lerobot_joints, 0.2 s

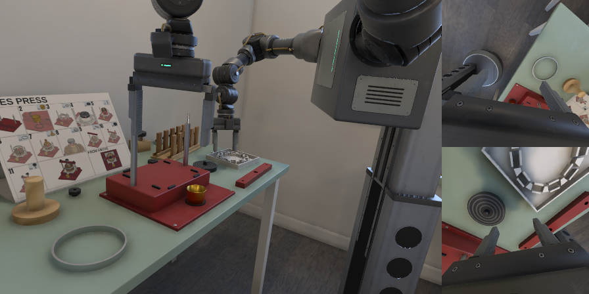R joints 92 48 -124 115 -54 -3 32, 408 -305 851, -9 16 -98, -86 -51 0, 72. L joints 129 52 -129 124 -72 15 -120, 430 370 1057, 0 0 -100, 99 -11 0, 110. Torso joints 776. Base. Camera 289 830 1174, 11 -96 -27, -99 -14 9
{"right_j1.pos": 92.1, "right_j2.pos": 48.4, "right_j3.pos": -124.1, "right_j4.pos": 114.9, "right_j5.pos": -53.8, "right_j6.pos": -2.8, "right_j7.pos": 31.7, "right_grip.pos": 66, "left_j1.pos": 128.5, "left_j2.pos": 52.3, "left_j3.pos": -128.8, "left_j4.pos": 124.0, "left_j5.pos": -71.9, "left_j6.pos": 14.9, "left_j7.pos": -120.2, "left_grip.pos": 100, "t1.pos": 775.6, "forward.pos": 0.0, "left.pos": 0.0, "turn_left.pos": 0.0}

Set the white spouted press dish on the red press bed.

{"right_j1.pos": 90.4, "right_j2.pos": 54.4, "right_j3.pos": -123.0, "right_j4.pos": 107.7, "right_j5.pos": -54.8, "right_j6.pos": 0.2, "right_j7.pos": 22.9, "right_grip.pos": 66, "left_j1.pos": 128.9, "left_j2.pos": 52.3, "left_j3.pos": -128.7, "left_j4.pos": 123.9, "left_j5.pos": -72.2, "left_j6.pos": 15.3, "left_j7.pos": -120.3, "left_grip.pos": 100, "t1.pos": 772.1, "forward.pos": 0.0, "left.pos": 0.0, "turn_left.pos": 0.0}
